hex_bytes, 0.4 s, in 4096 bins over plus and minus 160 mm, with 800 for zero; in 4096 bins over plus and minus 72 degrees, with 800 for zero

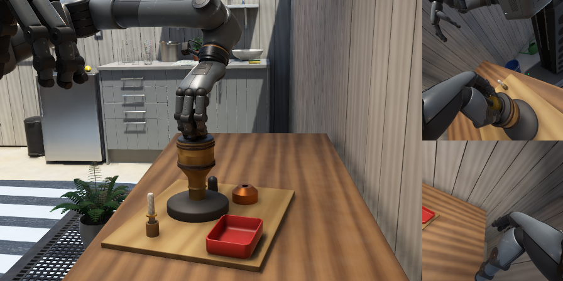R -200 46 502, 0 100 0, 89 0 -46, 96, tips 17 -13 122, 29 106 123, 6 107 125, -18 107 121. L -40 206 901, 0 100 1, 45 0 89, 28, tips 14 -25 123, 25 -67 125, 6 -72 125, -14 -62 121. Base. Camera 398, -1 25 97, 100 2 0

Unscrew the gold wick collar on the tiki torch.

8008008008008008000008008008008008008008008008008008008007F97FC7FB7FA8052C4E248087F07F780080080080080D7FF800800800800800800
